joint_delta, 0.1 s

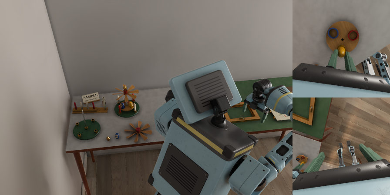R joints 137 12 -94 91 -67 91 -102, 449 0 316, 0 0 -100, 0 -100 0, 110. L joints 119 -11 117 133 102 67 56, 250 464 63, -2 -1 -100, -2 -100 1, 23. Torso joints 439. Base. Camera -742 -507 1462, 48 59 -65, 76 -65 -3

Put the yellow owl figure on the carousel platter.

R501500500500500500500500 L500499500501501500499516 B500500500
